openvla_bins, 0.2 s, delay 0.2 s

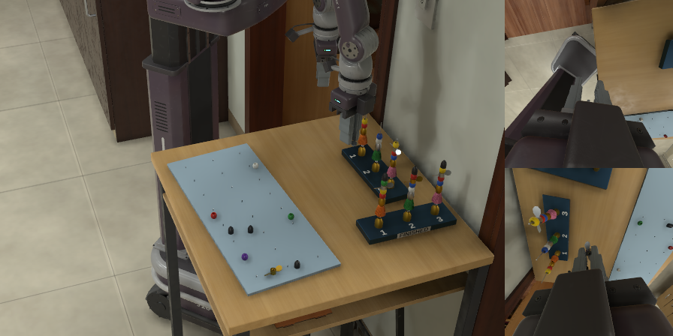R 211 -71 1721, -1 80 59, -74 39 -54, 11. L 180 -230 2019, -1 79 61, 2 61 -79, 26. Camera 1937, 1 -80 -60

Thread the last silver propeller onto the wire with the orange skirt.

141 100 144 128 147 142 22 128 128 128 128 128 128 72
